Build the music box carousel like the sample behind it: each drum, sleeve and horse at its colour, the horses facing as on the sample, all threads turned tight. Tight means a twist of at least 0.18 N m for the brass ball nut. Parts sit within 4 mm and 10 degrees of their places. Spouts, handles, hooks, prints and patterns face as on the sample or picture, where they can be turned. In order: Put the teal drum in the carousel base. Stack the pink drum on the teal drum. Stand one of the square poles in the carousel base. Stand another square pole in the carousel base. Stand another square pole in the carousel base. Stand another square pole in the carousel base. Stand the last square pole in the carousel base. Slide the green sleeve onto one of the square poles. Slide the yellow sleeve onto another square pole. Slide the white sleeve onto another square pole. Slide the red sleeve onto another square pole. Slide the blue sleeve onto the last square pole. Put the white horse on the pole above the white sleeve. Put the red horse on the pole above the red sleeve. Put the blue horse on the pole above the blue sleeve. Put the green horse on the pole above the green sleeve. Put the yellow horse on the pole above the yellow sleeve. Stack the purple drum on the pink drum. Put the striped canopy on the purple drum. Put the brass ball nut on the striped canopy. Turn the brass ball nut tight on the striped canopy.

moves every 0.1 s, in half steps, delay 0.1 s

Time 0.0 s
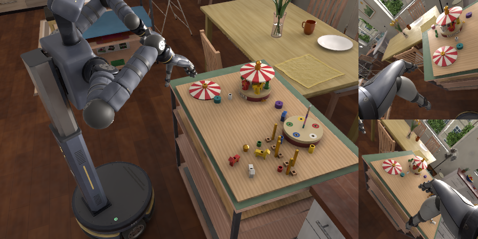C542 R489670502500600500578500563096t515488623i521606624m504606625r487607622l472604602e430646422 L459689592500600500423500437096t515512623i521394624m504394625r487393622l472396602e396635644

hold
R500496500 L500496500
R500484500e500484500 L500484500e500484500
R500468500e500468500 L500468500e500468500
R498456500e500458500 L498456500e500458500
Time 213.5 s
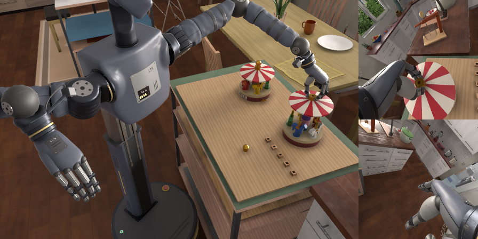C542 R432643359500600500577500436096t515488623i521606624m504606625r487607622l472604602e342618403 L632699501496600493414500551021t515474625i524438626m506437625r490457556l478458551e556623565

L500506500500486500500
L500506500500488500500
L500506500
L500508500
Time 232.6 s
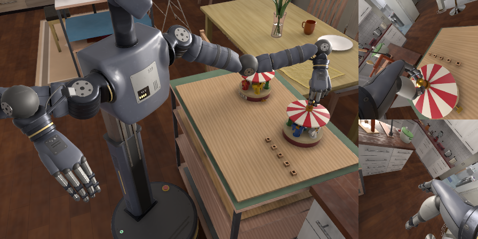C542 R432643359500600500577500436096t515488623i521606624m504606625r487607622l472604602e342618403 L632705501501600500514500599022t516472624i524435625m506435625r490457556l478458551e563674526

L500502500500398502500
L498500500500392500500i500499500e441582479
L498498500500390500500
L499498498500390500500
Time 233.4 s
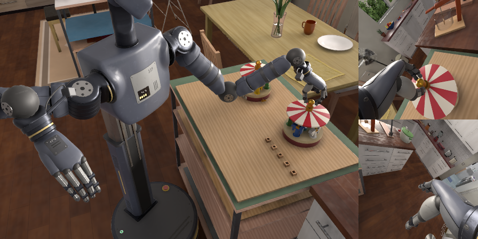C542 R432643359500600500577500436096t515488623i521606624m504606625r487607622l472604602e342618403 L632706501500600500400500507027t516475624i523433625m506433625r490458557l478458552e542701511

L500498498502390500500r500500502l501501502
L502498499502390500500i500499500m500499500r500500502l500500502
L502498499501390502500r500500504l500500502
L500498498501390502500t499500500
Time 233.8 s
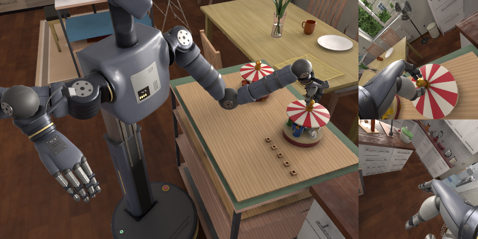C542 R432643359500600500577500436096t515488623i521606624m504606625r487607622l472604602e342618403 L632706501500600499421500439027t516474624i523433625m506432625r490459560l478460554e543697499

L500496498501390502500l500500502
L502496499502390500500i501500500r500500502
L500496500502408500500r500500502l500500502
L498496501502436500500r500500502
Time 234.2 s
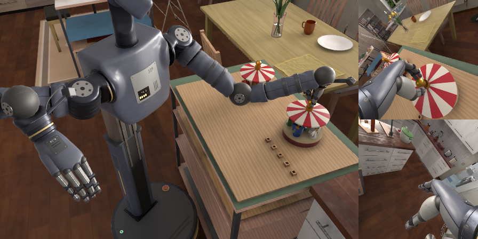C542 R432643359500600500577500436096t515488623i521606624m504606625r487607622l472604602e342618403 L632706501500600499491499400028t515475624i523432625m506432625r490459563l478460557e553681488

L500498502502464500500r500500502l501500501e522450493
L500498500l501500501
Lr500501501
Ll500501501
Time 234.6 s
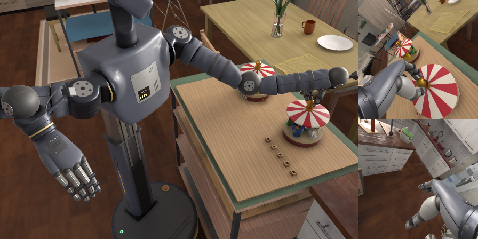C542 R432643359500600500577500436096t515488623i521606624m504606625r487607622l472604602e342618403 L632706501500600500523501403028t515475624i524432625m506432625r490459565l479460558e559669487

Lt500499500i500501500
L500502500498506500500t500491500i500505500m500509500
L500502500498514500500t500490500m500510500
L500500500500532500500t500501500i500505500m501500500
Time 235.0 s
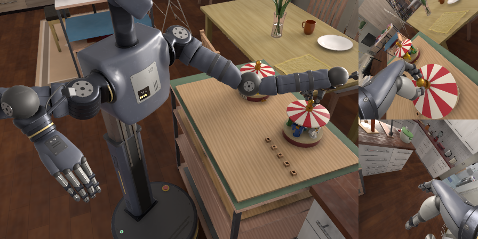C542 R432643359500600500577500436096t515488623i521606624m504606625r487607622l472604602e342618403 L632706501500600500521500402024t515472624i524434625m506434625r490460566l478461559e558670487

L500500500500552500500t500496498i499502499m500501498
L500502498500574500500t500490497i499503499m500504498r500499498l501500498
L500502498500592500500t500486496i499504498m500506498r500500497
L500500500500604500500t500490498i499504499r500500497l501499497
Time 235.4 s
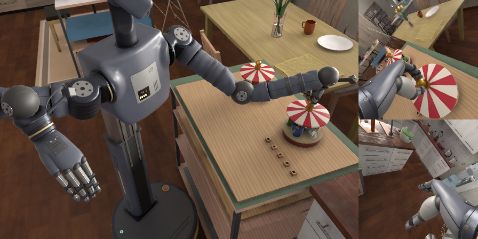C542 R432643359500600500577500436096t515488623i521606624m504606625r487607622l472604602e342618403 L632706501500600500484499401022t515471624i524435626m506435625r490460565l479461559e552682486

L500500500500608500500t500490497i499505499r500500497
L501500502500606500500t500488497r500500497l500500498e471556567
L501502502500606500500t500487496i499506498m500507497r500500497l500500498e484544589
L502502500500608500500r500500497l500500498
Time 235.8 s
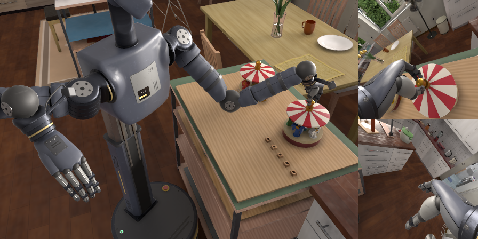C542 R432643359500600500577500436096t515488623i521606624m504606625r487607622l472604602e342618403 L632706501499600500413499451021t515471624i524436625m506435625r490460561l479460555e542699501

L502500500500608500500m500506498r500500497l500499498
L502500500498606500500i500504499r500499497l500499498
L502500500498606500500
L502500500498608500500
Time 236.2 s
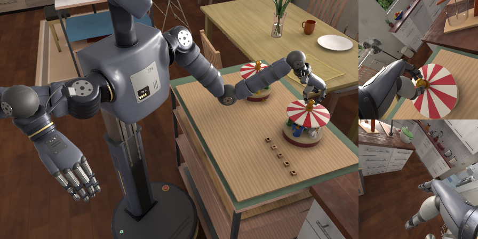C542 R432643359500600500577500436096t515488623i521606624m504606625r487607622l472604602e342618403 L632706501500600501402500520021t515472624i524437625m506436625r490460558l479459553e543700512

L502500500498608501500r499499499l500499499
L504500501500606502500
L504500499500606502500e559428527
L502500499498602501500r500498499
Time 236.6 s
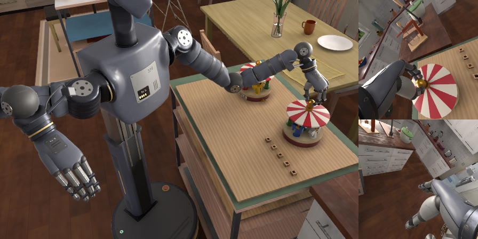C542 R432643359500600500577500436096t515488623i521606624m504606625r487607622l472604602e342618403 L632706501501600502456499590021t516472624i524436625m506436625r490458556l478458551e555688525

L502500499498596501500
L502500499500580502500
L502500499500544502500
L500500498500514502500
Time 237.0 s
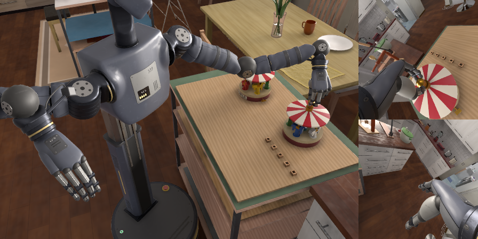C542 R432642359500600500577500436096t515488623i521606624m504606625r487607622l472604602e342618403 L632706501501600501514499599021t517472624i524436625m506436625r490457556l478458551e563674526

L500500498
hold
L502500499500496502500t498491498i499503499m500503499
L500500498500486502500t500498500i500501500m500501500
